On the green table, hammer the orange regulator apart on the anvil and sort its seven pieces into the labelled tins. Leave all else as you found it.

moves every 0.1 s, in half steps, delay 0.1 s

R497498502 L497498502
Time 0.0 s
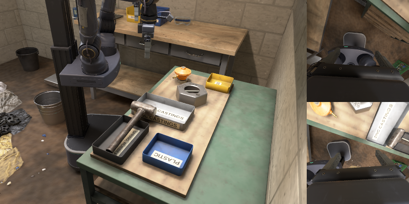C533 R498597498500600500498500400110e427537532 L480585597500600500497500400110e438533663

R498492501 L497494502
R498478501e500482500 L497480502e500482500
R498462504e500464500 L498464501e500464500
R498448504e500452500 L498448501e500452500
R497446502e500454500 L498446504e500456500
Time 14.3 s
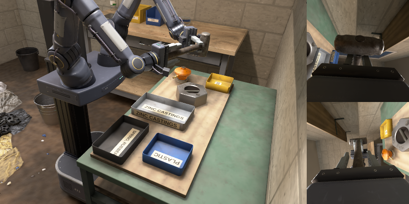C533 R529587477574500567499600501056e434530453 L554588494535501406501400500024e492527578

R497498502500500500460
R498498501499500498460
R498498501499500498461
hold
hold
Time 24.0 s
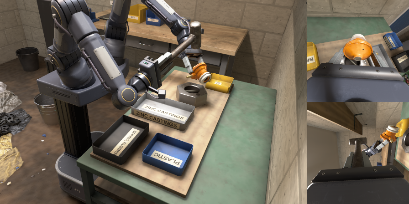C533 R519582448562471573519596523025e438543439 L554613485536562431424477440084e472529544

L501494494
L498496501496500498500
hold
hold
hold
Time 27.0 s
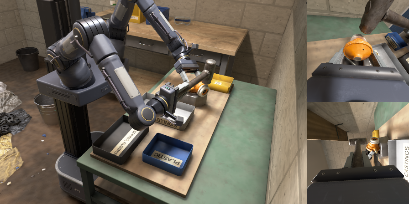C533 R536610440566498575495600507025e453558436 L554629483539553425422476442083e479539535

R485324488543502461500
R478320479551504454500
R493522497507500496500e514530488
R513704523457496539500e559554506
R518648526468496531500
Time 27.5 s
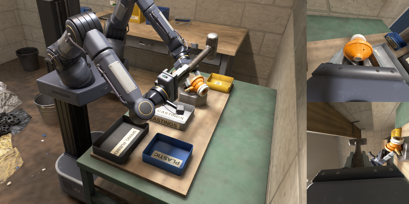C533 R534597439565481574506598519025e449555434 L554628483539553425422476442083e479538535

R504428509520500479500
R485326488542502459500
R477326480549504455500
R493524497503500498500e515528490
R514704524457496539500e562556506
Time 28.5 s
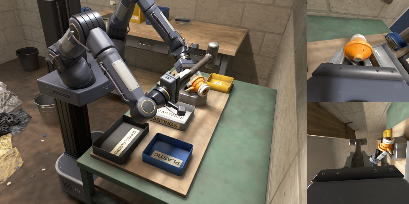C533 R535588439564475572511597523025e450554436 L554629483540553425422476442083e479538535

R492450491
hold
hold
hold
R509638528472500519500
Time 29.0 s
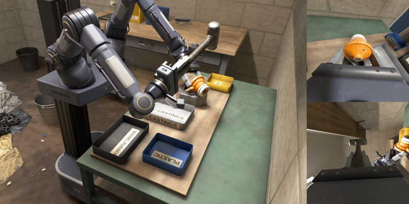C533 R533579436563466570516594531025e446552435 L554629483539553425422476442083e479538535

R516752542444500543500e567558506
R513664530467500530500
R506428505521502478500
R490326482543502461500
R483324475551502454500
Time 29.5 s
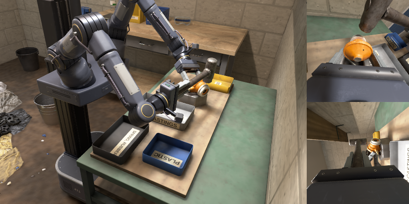C533 R536600440567490573502599512025e452555437 L554628483540552425422476442083e479538535

R492526498504500495500e515530490
R507704529457496539500e558550507
R511650531468496531500e542532508
R506430508518500480500e495498496
R490328482542504462500e468480488
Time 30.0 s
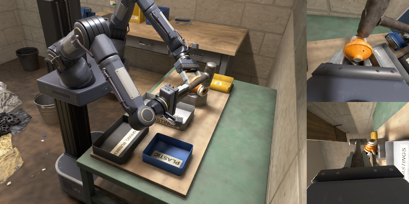C533 R536609441567495574498600508025e454558436 L554629483539553425422476442083e479538535

R483322475549504455500
R491526501504498495500
R507704529457496536500e554552502
R513652530468498531500
R506432508519500482500
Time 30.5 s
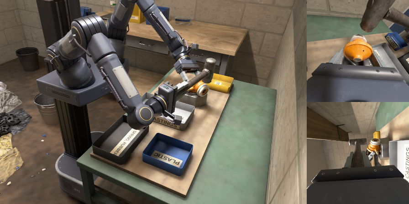C533 R535610440567498574496600506026e452557435 L554629483540554426422476442083e479538535

R489326483543502461500
R482324474549504455500
R492526498503500498500e516526492
R507702529457496536500e561552507
R514648531469496529500
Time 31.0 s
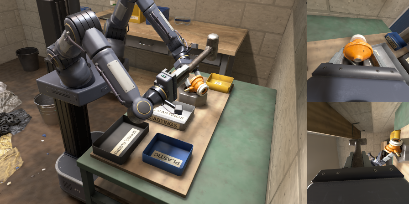C533 R534597438567482572507598518025e448554435 L554628483539553425422476442083e479538535

R506430508520500479500
R490326485542502462500
R483318475549504455500
R491528501505500497500e517528489
R509706528457496539500e559552506
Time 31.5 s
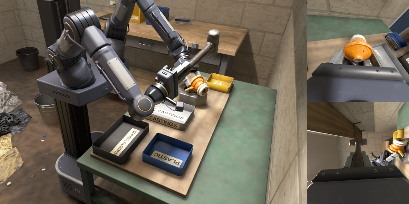C533 R534584437565469569516595527025e447553435 L554629483539553425422476442083e479538535

R513646530470496530500e542532508
R506428508520500479500e494500495
R490326485541502460500e465480488
R483324475547504456500e466490482
R492526498505500497500e513528487
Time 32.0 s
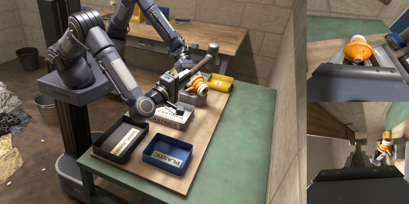C533 R535589439566477571512597521025e449553436 L554628483540553425422476442083e479538535

R507706529458496538500e557552502
R511650531468496531500
R504438509516500482500
R488324486545500460500
R483322475549502452500
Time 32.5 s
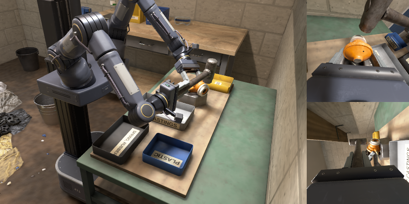C533 R536600440567491573501599511025e452555437 L554628483539553425422476442083e479538535

R493522497505500494500e514528488
R509708530457496539500e559552506
R514650531468496531500e543532510
R506430508518500480500e495500496
R490326482543502461500e465480488
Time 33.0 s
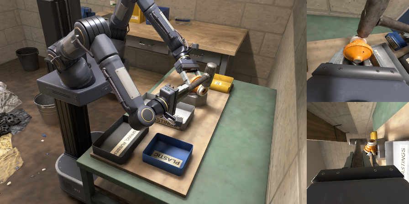C533 R536609441567496574497600508025e454558436 L554629483539553425422476442083e479538535

R483320475549504455500e466488482
R491524501505500497500e511526488
R507704529457496536500e553552503
R513652530468498531500e542536505
R506436508516500482500e495498496
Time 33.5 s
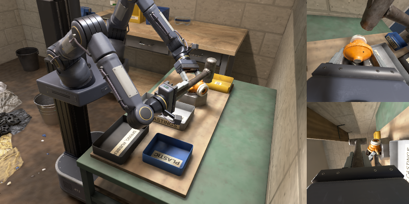C533 R535610440567499574496600505026e452557436 L554629483539553425422476442083e479539535

R488326486545502460500e467482486
R481296472556504447500e462488480
R481378476541502465500
R492448488
hold
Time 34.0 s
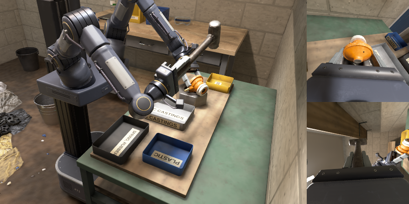C533 R533579436564463567520593532025e446552435 L554629483539553425422476442083e479538535

hold
hold
hold
R509638528473496521500 L502498499
R516750545444494545500e571560505 L504498495
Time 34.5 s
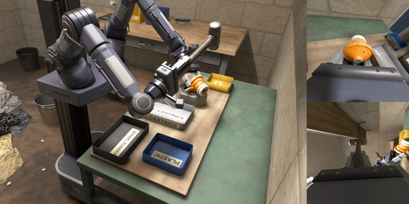C533 R533580436565466568518594529025e446552435 L554629483539553425422476442083e479538535

R515672536465496534500 L505500494
R507434507518500480500
R490328485545502460500
R483320475549502452500
R492524498505500497500e515528490
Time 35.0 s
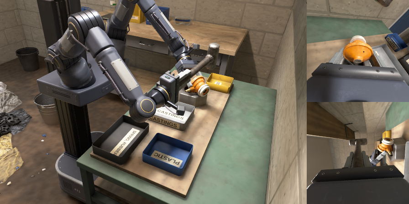C533 R535588439566476571512597522025e449554436 L555628482540552425422476442083e480539534

R507708529455496540500e559550508 L498500501
R513646530468498531500e541532506
R506426508520500479500e494498495
R489324483543502461500e467480486
R483324475549502455500e468492481
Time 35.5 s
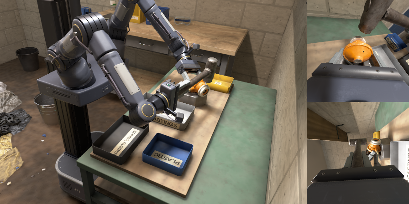C533 R536599440567490573502599512025e452556437 L555628481540552424422476443083e480539534

R492524498505500497500e513528487
R509706530455496538500e556550503
R511650531468496531500e541534506
R506430508518500480500e494500495
R492326484543502461500e467482486
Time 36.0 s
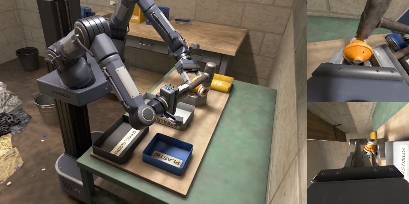C533 R536609441567497574497600507025e454558436 L555628482540553425422476442083e480539534

R483318475551504454500e466488482
R490528500505500497500e513528487
R506704527455496538500e553550503
R514650531467496530500
R506430508518500480500
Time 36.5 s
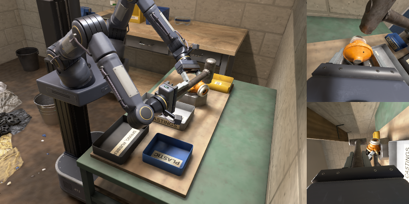C533 R535610440567498574497600505025e453557436 L555628482540553425422476442084e480539534

R492326484542504462500
R483320475549504455500
R492520498507498496500e514528488
R507706529457496539500e559552506
R513652530468496531500e544534508
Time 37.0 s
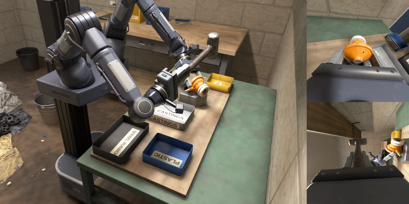C533 R534596439566481573508598517025e448554435 L555628482540553425422477442083e480539534

R504428507518500480500e495498496
R492324484542502459500e468480488
R484322477549504455500
R493530500507500496500
R507706529457496536500e553550503
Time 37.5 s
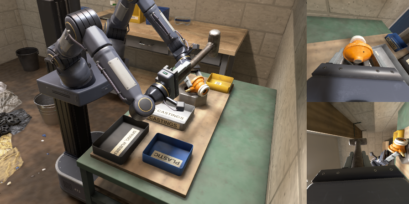C533 R534584437565469570516595527025e448553435 L555628482540552425422476442083e480539534

R511650531470496527500
R506436508518500480500
R490324485545500460500
R484318472551502454500e467486486
R492524498505500497500e513522494
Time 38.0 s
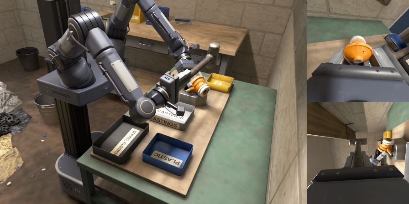C533 R535589439566475571513597522025e450554436 L555628481540552424422476442083e480539534

R509706530455496538500e554548509
R511648531468496531500e537530509
R506436508518500480500
R492324484545500460500
R485322474551504454500
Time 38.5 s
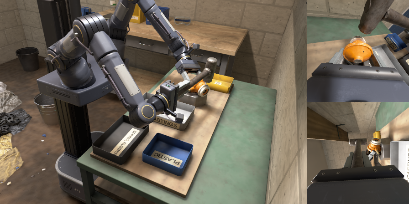C533 R536600440567489574503599512025e453556437 L555628482540552424422476443083e480539534

R492526498505500497500e512524492
R506706530457496539500
R512650533468496531500
R506434508518500480500
R492324484543502461500
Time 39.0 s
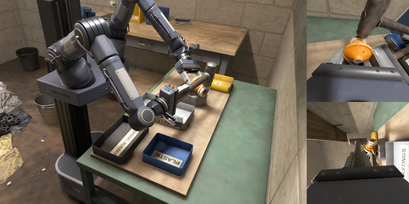C533 R536609441567494574499600509025e454558436 L555628482540552424422476443083e480539534

R483298471554504448500e462480487
R481376476540502466500
R493454493517500486500
hold
hold
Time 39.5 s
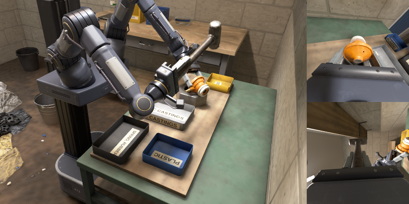C533 R533579436564465568519593531025e446553435 L555628481540552425422476442083e480539534

R509638530473496521500
R514752549445492544500e569560509
R513670537468494531500
R506432508519498478500
R492326484545502460500
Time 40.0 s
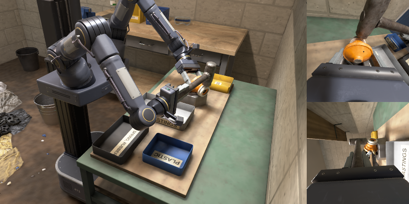C533 R536608442566494575499600508025e454558436 L555628482540552424422476443083e480539534

R484324472549504455500
R492524498507500496500e512524492
R507706529457496536500e556546511
R513646530470496530500e537528511
R504430507520500479500
